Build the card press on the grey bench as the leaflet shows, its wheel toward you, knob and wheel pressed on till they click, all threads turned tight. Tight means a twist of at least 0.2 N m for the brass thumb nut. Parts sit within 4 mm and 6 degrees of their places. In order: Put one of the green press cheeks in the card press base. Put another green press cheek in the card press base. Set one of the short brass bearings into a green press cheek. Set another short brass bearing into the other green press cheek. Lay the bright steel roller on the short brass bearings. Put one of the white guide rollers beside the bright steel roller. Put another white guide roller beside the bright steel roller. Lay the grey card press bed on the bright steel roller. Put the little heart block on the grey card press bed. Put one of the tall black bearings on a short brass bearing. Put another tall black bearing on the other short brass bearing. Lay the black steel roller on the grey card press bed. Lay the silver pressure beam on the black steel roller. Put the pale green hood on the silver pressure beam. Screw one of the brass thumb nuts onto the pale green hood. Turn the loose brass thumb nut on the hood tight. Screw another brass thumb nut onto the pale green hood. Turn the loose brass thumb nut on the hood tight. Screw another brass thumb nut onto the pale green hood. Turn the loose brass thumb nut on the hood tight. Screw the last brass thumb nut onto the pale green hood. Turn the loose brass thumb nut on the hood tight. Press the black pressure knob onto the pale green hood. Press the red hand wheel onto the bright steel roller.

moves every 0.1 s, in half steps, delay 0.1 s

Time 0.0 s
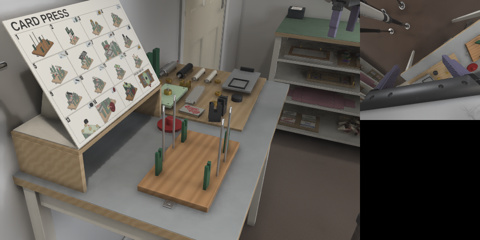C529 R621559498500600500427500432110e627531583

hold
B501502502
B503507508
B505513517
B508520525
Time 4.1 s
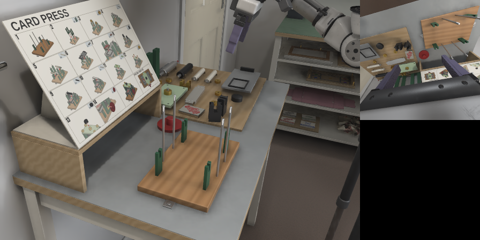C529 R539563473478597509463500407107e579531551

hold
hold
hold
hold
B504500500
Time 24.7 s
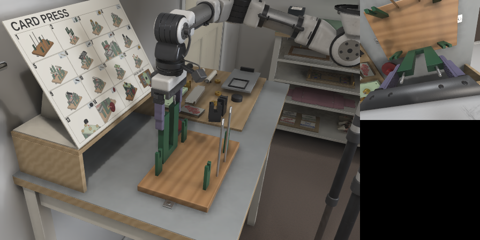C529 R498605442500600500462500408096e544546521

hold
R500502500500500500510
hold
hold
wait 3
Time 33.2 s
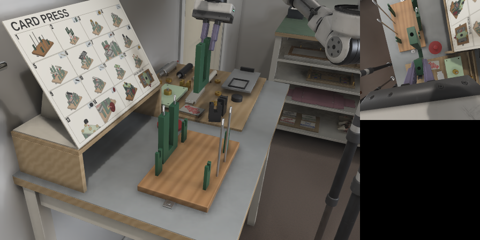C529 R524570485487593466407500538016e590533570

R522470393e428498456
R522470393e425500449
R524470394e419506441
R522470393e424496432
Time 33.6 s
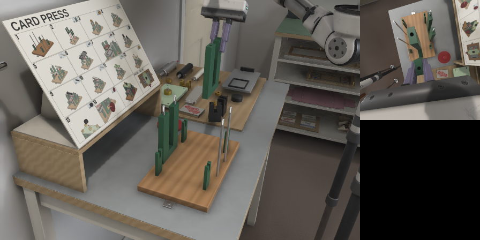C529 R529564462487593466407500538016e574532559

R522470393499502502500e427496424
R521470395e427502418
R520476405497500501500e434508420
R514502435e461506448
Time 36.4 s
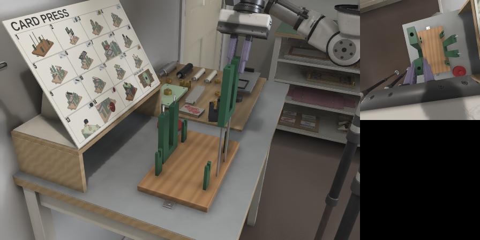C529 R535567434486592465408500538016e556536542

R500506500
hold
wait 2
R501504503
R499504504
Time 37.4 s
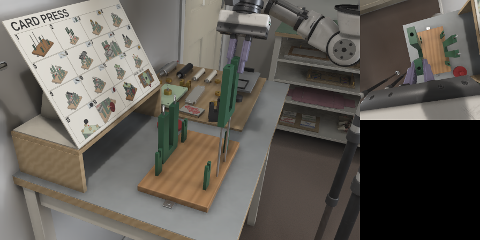C529 R535567434486592464408501538016e556537542

hold
R503504499
hold
R504504501
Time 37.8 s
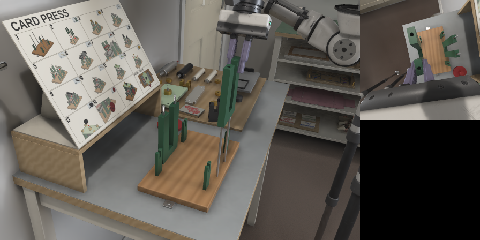C529 R535567434486592464408500538016e556536542

hold
R503504503
hold
R501498504
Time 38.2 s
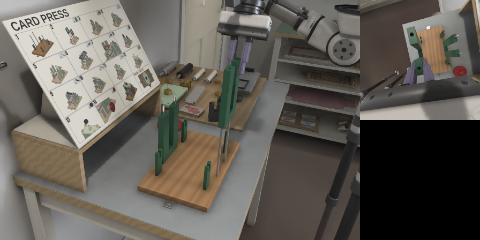C529 R535568434486593465407501538016e556537542

hold
R499498504
R499498504
hold
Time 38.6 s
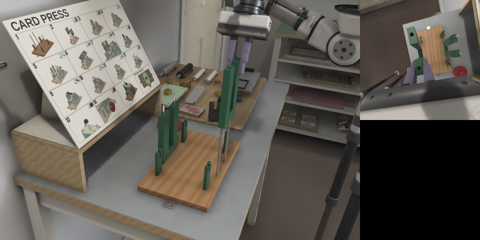C529 R535568434486592464407501538016e556537542

R497500501
R499500502
R502500501
hold
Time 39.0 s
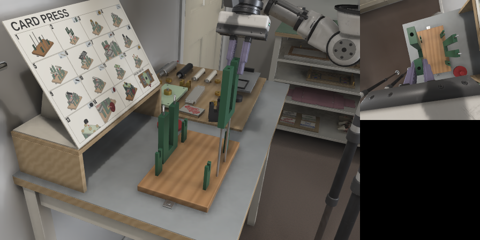C529 R535568434487593465407501538016e556537542

R502500501
hold
hold
R501528503
R501556503
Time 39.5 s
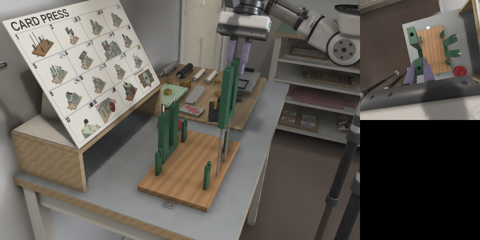C529 R535569434486593465408501538016e556537542

R501572503
R501570503
R501570503
R501570503
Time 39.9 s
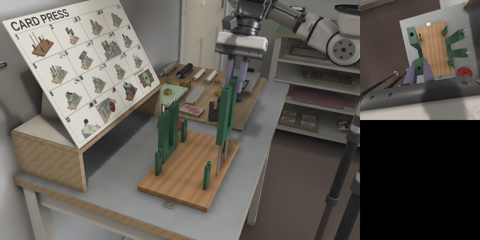C529 R535583434486593465408501538016e555544544

R501572503
R501570503
R503558503
R503546503
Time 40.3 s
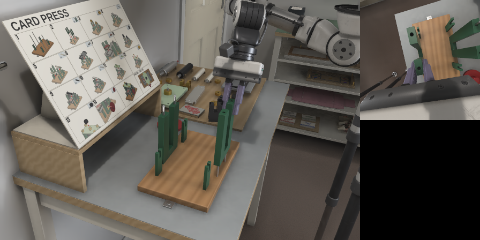C529 R535598434486593465408501538016e554549545

R501536503
R503528503
R503514503
hold
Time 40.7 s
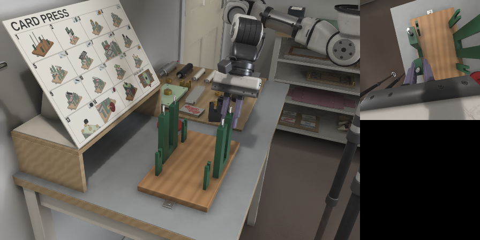C529 R535605434487593465408501538016e554552545

R501502503
hold
R501502503500500500514
hold
hold
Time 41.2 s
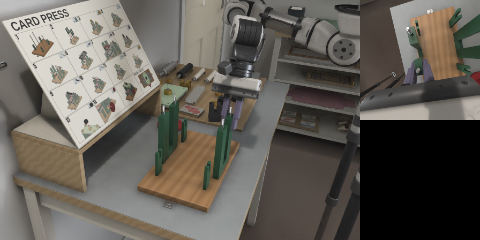C529 R535605434487593466408501538024e554552545

hold
R500498500
R500480500e500500500
R500458500
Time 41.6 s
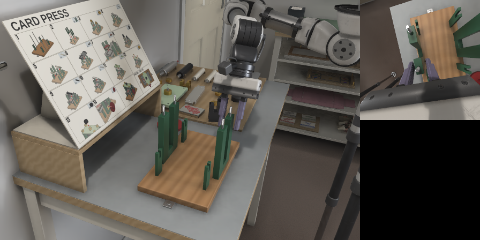C529 R535604434486593465408501538030e554552545

R500428500
R499406504
R490404522503500499500
R480420546505500498500
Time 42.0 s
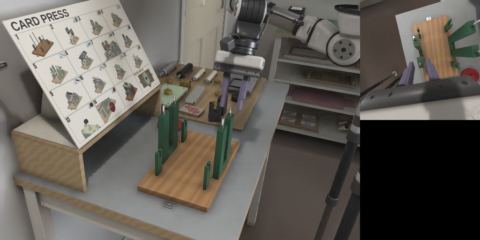C529 R535586436487593466408501538030e556545545

R469458572505500498500
R463496591507500498500
R459520600508502496500
R460530598510502497500
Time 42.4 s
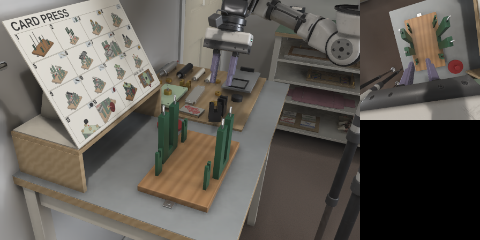C529 R527582453488595470408501539030e563546555

R461532596510502497500
R459532596510500497500
R461530595508500496500
R462530593508502496500
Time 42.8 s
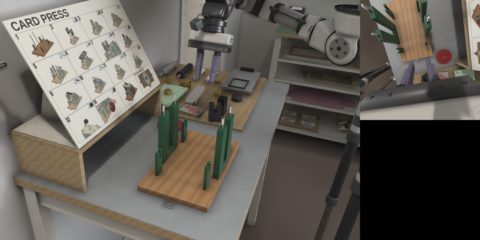C529 R519589473490597476408501539030e571551564

R463528589508502496500
R464526587510500497500
R467526584507500498500
R468526580507502498500
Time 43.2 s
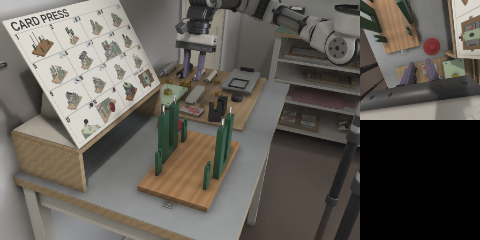C529 R511595492492598481408501539030e577554569

R469524578507502498500
R468522576507500498500
R470522574507500498500
R472522571507502498503
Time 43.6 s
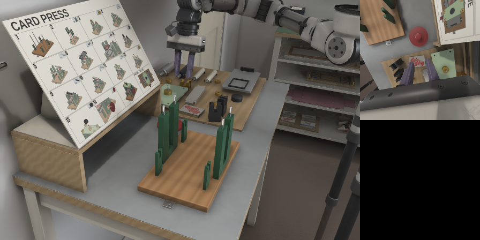C529 R504600508494599485408500540030e580556571

R472522569507502498500
R473520567505500498500
R474520565505500498500
R474520563505500498500
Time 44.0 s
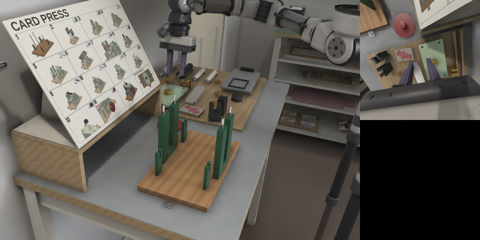C529 R499604522496599489409501541033e581557572

R475518561507502498500
R475518561507502498500
R475518561
R475518561504500499500
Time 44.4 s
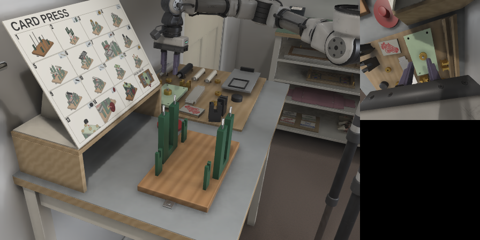C529 R493608535497600493409500541033e580558572

R475518561505500498500
R475518561507500498500
R475518561507500498500
R475518561
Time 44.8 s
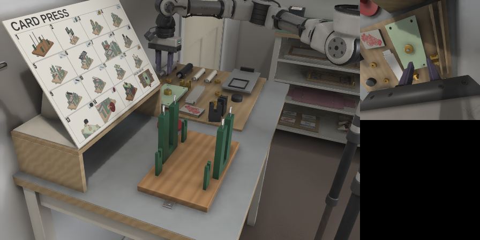C529 R488612548499600497409500541033e577559570

R475518561505502498500
R476518557
R485512537504500499500
hold
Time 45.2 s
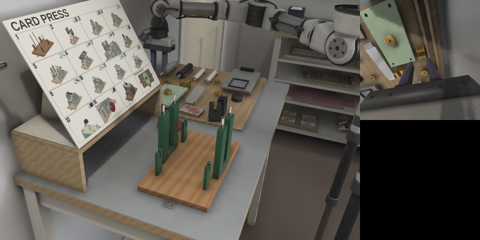C529 R483616559501600499409501542033e574560568

hold
hold
hold
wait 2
R499520502
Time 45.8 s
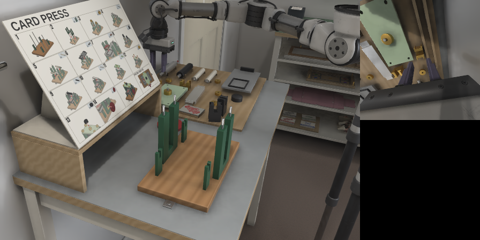C529 R483616559500600500409500542033e574560568

R499542502
R499552502
R499546502
R502538501
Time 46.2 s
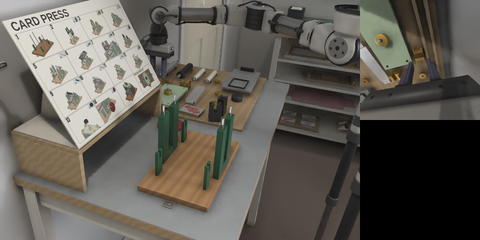C529 R483624559500600500409500542033e574564568

R502528501
R500516500
hold
hold
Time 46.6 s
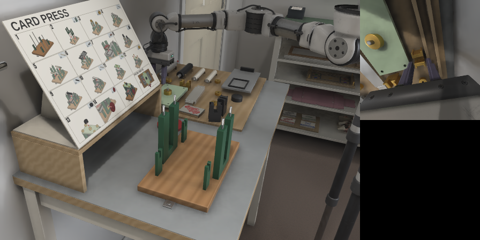C529 R483629559500600500409500542033e574566568

R500500500500500500478
hold
hold
hold
hold
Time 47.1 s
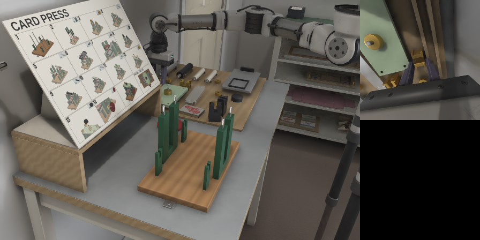C529 R483629559500600500409500542025e574566568

hold
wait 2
R500478500e499498502
R501456496
R512432479
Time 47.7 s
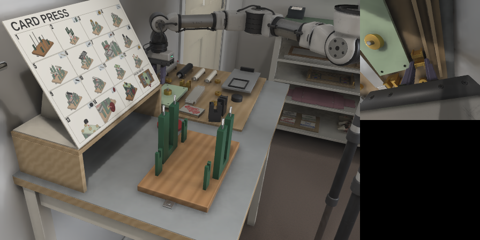C529 R483626559500600500409500542025e574565568

R526422456
R540430433
R549452418
R555464409498498499500
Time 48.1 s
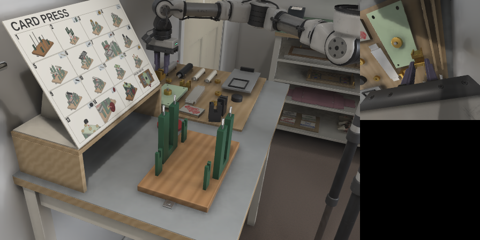C529 R489612549500600501409500542025e579558571

R555466407
R554464404
R552464404
R546464402
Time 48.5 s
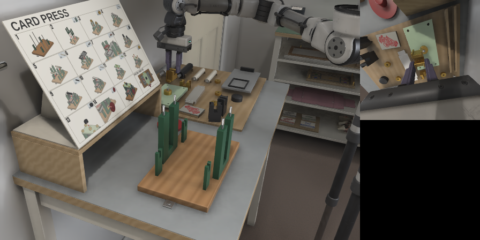C529 R501605529500600500409500541025e581554572

R539464399
R531464397501498498500
R523462396
R513464394
